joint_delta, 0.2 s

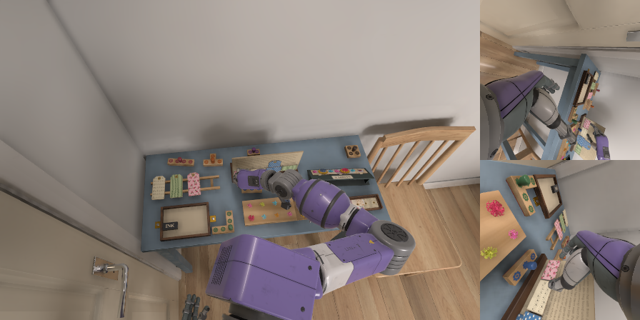R joints -49 26 51 121 71 -23 -71, 192 -543 81, 27 -60 -75, 91 41 0, 36, tips 15 12 125, 15 82 126, 6 44 74, -10 41 66. L joints 12 35 -61 122 11 -18 137, 211 -111 64, 1 -99 14, -58 11 81, 96, tips 15 12 123, 21 -106 124, 4 -106 125, -13 -107 122. Torso joints 465. Base. Camera 89 -126 979, 14 -46 -88, -96 -29 0

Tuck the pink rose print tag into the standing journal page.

R559565502501452385643501t500500500i500501500m500499500r500500499 L500500500500500499500500 B500500500
